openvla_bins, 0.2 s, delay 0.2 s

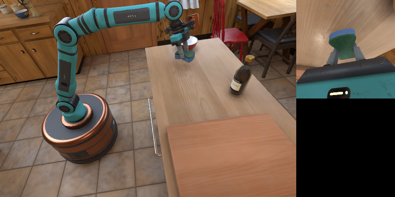R 199 -243 858, 36 78 50, 62 -61 50, 42. Camera 1480, -10 -69 -72

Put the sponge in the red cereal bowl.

130 120 131 128 126 127 93
